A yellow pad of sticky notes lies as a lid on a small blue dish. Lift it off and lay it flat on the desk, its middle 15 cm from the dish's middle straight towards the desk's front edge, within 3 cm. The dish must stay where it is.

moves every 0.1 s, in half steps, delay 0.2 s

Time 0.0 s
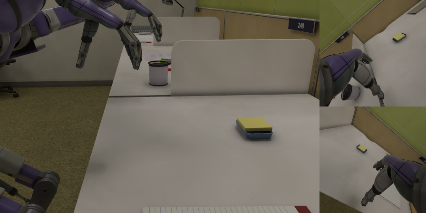C520 R469534412500600500600500506096t515488623i521606624m504606625r487607622e408525357 L481534516500600500400500493096t515512623i521394624m504394625r487393622e429510581

hold
R500504500e503508500 L500504500e504512502
R501516501e508524503 L500516500e514538495
R503532500e511540503 L501532499e523562492
R503544500e513550502 L503546500e526576492
R501554499e511558500 L503556500e526584492
R500556500e511562500 L501558501500500503500e526586492
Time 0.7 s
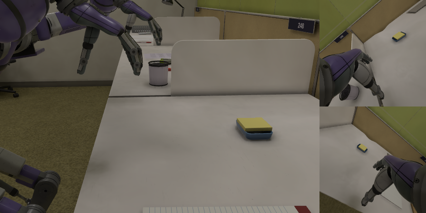C520 R469540413500600500600500506096t515488623i521606624m504606625r487607622e410532357 L481539516500600500400500493096t515512623i521394624m504394625r487393622e432521580

R501552499500500503500e511560500 L503552500e523576492
R500542500e513548502 L500540500e519560494
R500536500e510540502 L500534500e517550495
R500538500e510544499 L500538500e517554495
R500538500e511548500 L500540500e519556494
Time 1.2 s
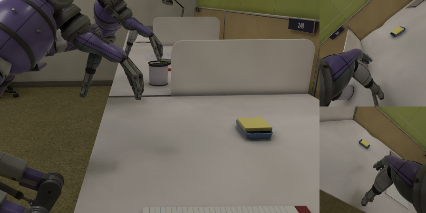C520 R469552413499600500600501507096t515488623i521606624m504606625r487607622e412544357 L481551516499600500400499493096t515512623i521394624m504394625r487393622e437537579

R500534500e513546502 L501536499e519552494
R500536500e511544500 L500536500e519552494
R500536500500500500500e511544500 L500536500e517548498
R500538500e511548500 L500538500e514544500
R499536501e511546500 L499536499e511534503
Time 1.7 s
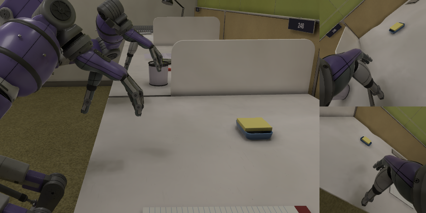C520 R469561412499600500600501506096t515488623i521606624m504606625r487607622e415555357 L481561516499600500400499493096t515512623i521394624m504394625r487393622e441550577

R499534501e511544500 L497532500501500499500e510528505
R497526500499500499500e520546503 L496526501e511526503
R499512499e521536505 Le510516502
Re514516503 L499502499499500499500
hold
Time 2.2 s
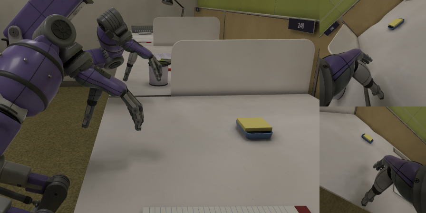C520 R469569412500600500600500507096t515488623i521606624m504606625r487607622e419568358 L481569516499600500400500493096t515512623i521394624m504394625r487393622e445560578

hold
R500502500
hold
Re489494494
Re476480489
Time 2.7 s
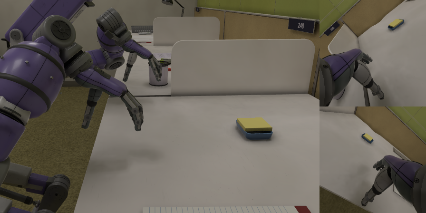C520 R469569412500600500600500506096t515488623i521606624m504606625r487607622e420568358 L481569516500600500400500493096t515512623i521394624m504394625r487393622e445560578

Re468472486
R500500500501500499500e468472489
Re475480491
Re479482492
Re483482497 Le500498500
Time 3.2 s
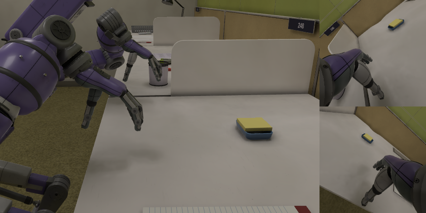C520 R469569412500600500600500507096t515488623i521606624m504606625r487607622e415563356 L481569516500600500400500493096t515512623i521394624m504394625r487393622e445560578

hold
Re487488498 Le501500499
hold
R500500500e489492500
Re492496500
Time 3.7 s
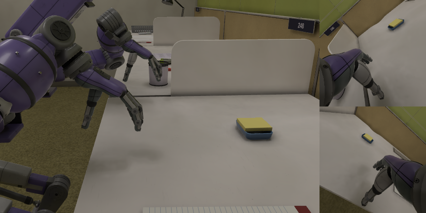C520 R469569412501600500600499507096t515488623i521606624m504606625r487607622e410559355 L481569516500600500400500493096t515512623i521394624m504394625r487393622e445560578

hold
hold
hold
R521500511t500501501i500499501m500498500r500498500
R545500521t500507501i500493501m500493500r500493500
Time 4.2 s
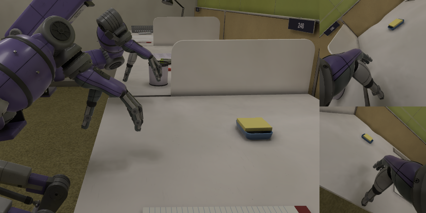C520 R469569412501600500600499507096t515488623i521606624m504606625r487607622e409558355 L481569516500600500400500493096t515512623i521394624m504394625r487393622e445560578

R570502530t500509501i500493501m500488500r500488500e567490522 Le500498500
R582502535500500497500t500508501i500493501m500495500r500495500
R594500541t500505500i500495500m500495500r500495500
R599502544t500502500i500499500m500501500r500498500
R602504544500500494500t500501500i500500499m500498500
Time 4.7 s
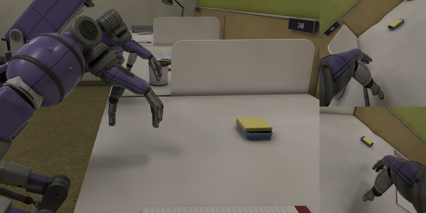C520 R486569420501600500600499507083t515498624i521596626m504597625r488597622e426557361 L481569516500600500400500493096t515512623i521394624m504394625r487393622e445560578

R601504543i500499500m500498500
R598504543t500501500e566492553
R599504544500500497500e562494554
R599504544500500494500e558492558
R601508543500500494500
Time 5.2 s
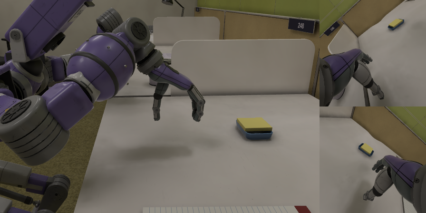C520 R512570431503600500600497507080t515500624i521594625m504594625r488595622e445555375 L481569516500600500400500493096t515512623i521394624m504394625r487393622e445560578

R602506544500500494500
R598510543500500494500
R602510544
R601512543500500494500
R601516543
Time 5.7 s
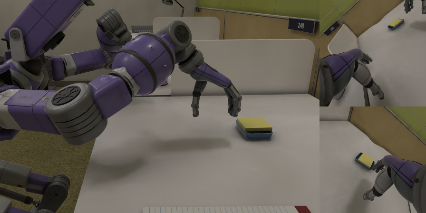C520 R537572442505600500600495507079t515500624i521594626m504594625r488595622e459555393 L481569516500600500400500493096t515512623i521394624m504394625r487393622e444559578

R599520541
R587520537
R568516529
R549512520
R532510514
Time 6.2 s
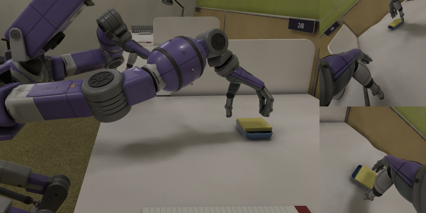C520 R559577451506600501600494507079t515500624i521594626m504594625r488595622e468553419 L481569516500600500400500493096t515512623i521394624m504394625r487393622e444559578

R515506505
hold
hold
hold
R503510500500500503500
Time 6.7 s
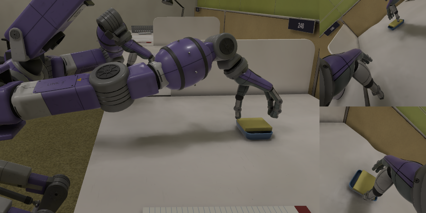C520 R564578453507600501600493507079t515500624i521594626m504594625r488595622e469552426 L481569516500600500400500493096t515512623i521394624m504394625r487393622e444559578

R503520500500502506500
R501528501
R499526499
R499520499
R500514500
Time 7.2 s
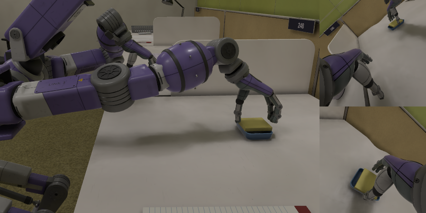C520 R564583453505600500600495506079t515500624i521594626m504594625r488595622e469554427 L481569516500600500400500493096t515512623i521394624m504394625r487393622e444559578

hold
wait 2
Rt500503500i500498500m500497500r500497500
Rt500505500i500496500m500495500r500495500
Rt500505500i500496500m500495500r500495500
Rt500501500i500496500m499500500r500495500
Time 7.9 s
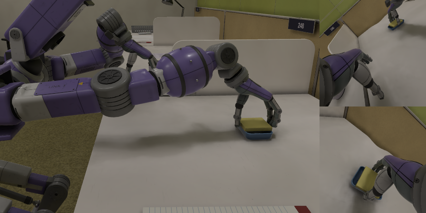C520 R564585453505600500600495506078t515501624i521594626m504593625r488594622e469555426 L481569516500600500400500493096t515512623i521394624m504394625r487393622e444559578

Rt500505500i500499500m500499500r500496500
Rt500513501i500495501m500497500r500499500
Rt500522500i500491501m501494500r500498500
Rt500523499i500489500
R500498500t500521499m500493499
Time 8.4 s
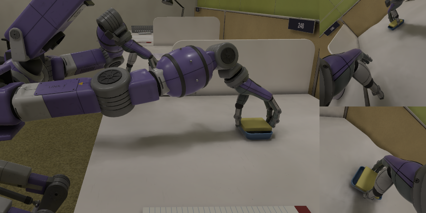C520 R564585453505600500600495506073t516503624i521591626m504591625r487590622e469555426 L481569516500600500400500493096t515512623i521394624m504394625r487393622e444559578

R496488501
R489476500
R468466498e496490449
R446468495e490496422
R422478493e480506403
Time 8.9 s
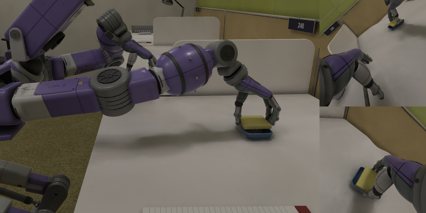C520 R563582453505600500600495506071t516504625i521590625m504590625r487590622e469554425 L481569516500600500400500493096t515512623i521394624m504394625r487393622e444559578

R404484494e475508400
R394502492e470514404
R395516494e469518417
R410528494e471520434
R427534495
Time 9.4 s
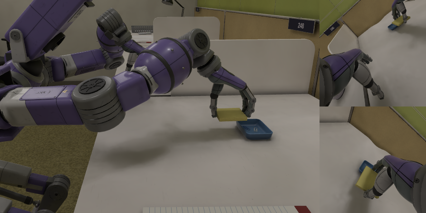C520 R543577452506600500600494506071t516504625i521590625m504590625r487590622e464555402 L481569516500600500400500493096t515512623i521394624m504394625r487393622e445560578

R455538496
R476536498
R490522501
R496510501500498503500t499521499m500494500
R500500500
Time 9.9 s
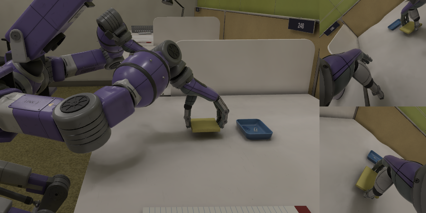C520 R527585451505600500600495506071t516504625i521590625m504590625r487590622e458560390 L481569516500600500400500493096t515512623i521394624m504394625r487393622e445560578

hold
R500500500
R500510500500500503500
R500518500
R500518500500500503500
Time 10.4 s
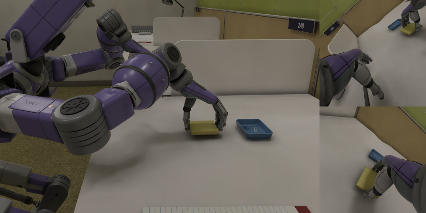C520 R527586451504600500600496507071t515505625i521590625m504591625r487590622e458561390 L481569516500600500400500493096t515512623i521394624m504394625r487393622e445560578

R500512500
R500506500
hold
R500502500
hold
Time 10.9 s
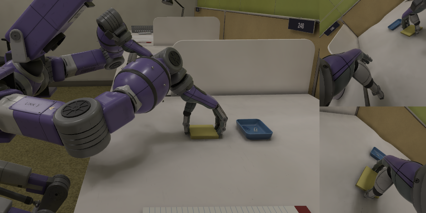C520 R527589451502600500600498507071t515504625i521590625m504591625r487590622e458562390 L481569516500600500400500493096t515512623i521394624m504394625r487393622e445560578

Rt499515500i500492501m500495500
Rt500505500i500497500m500498500r500499500
R500500500t500499500i500501500m500501500r500501500
R500498500t500499500i500501500m500501500r500502500
R500494500500500500500t500499500i500502500m500502500r500502500
R500486500t500498500i500502500m500503500r500503500
R500476500t500494500i500505500m500506500r500506500
R500460497t500489500i500509500m500510500r500511500
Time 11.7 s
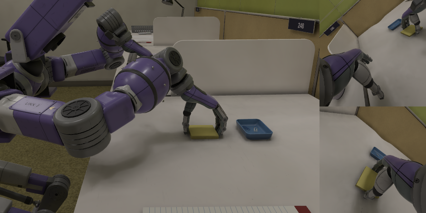C520 R527589451502600500600498507075t515502624i521592626m504592626r487592622e458562390 L481569516500600500400500493096t515512623i521394624m504394625r487393622e445560578

R499442493t500488499i500508500m500511500
R495424486i500507499r500507500e497456503
R491412478r500504500
R487410468r500503500
R486418464
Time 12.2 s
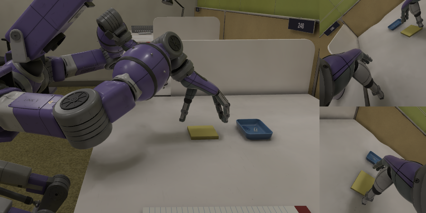C520 R526575449502600500600498507096t515489623i521604625m504606626r487605622e458554391 L481569516500600500400500493096t515512623i521394624m504394625r487393622e445560578

R486432464
R488450470
R494472481
hold
hold
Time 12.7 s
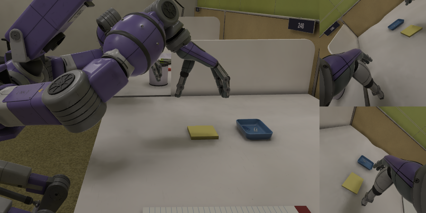C520 R523559442502600500600498507096t515488623i521605624m504606626r487607622e456548389 L481569516500600500400500493096t515512623i521394624m504394625r487393622e445560578

hold
hold
hold
hold
hold
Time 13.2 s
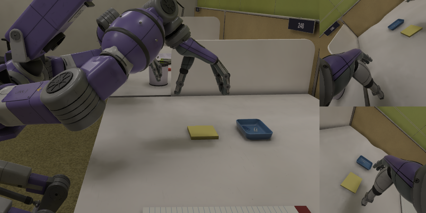C520 R523557441502600500600498507096t515488623i521605624m504606626r487607622e455548389 L481569516500600500400500493096t515512623i521394624m504394625r487393622e445560578

hold
hold
hold
hold
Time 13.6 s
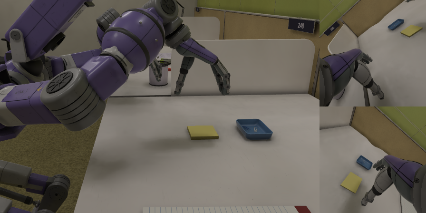C520 R523557441502600500600498507096t515488623i521605624m504606626r487607622e455548389 L481569516500600500400500493096t515512623i521394624m504394625r487393622e445560578

hold
hold
hold
hold
hold
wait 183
done
